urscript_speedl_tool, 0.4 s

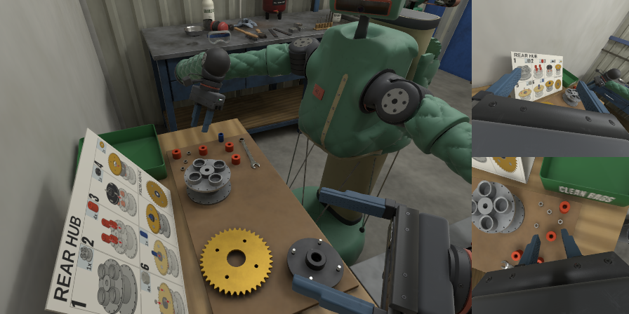R -126 494 767, -30 89 -35, -75 1 67, 42. L 92 271 186, -90 7 43, 42 -12 90, 110. Camera 616, -1 63 77, 100 1 0

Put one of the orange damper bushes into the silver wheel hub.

speedl(in_tool([-0.043, -0.026, 0.112, -0.05, -0.30, 0.04]), a=5) # right
rq_move(157) # right
speedl(in_tool([0.000, 0.001, 0.002, 0.00, 0.00, 0.00]), a=5) # left
rq_move(0) # left
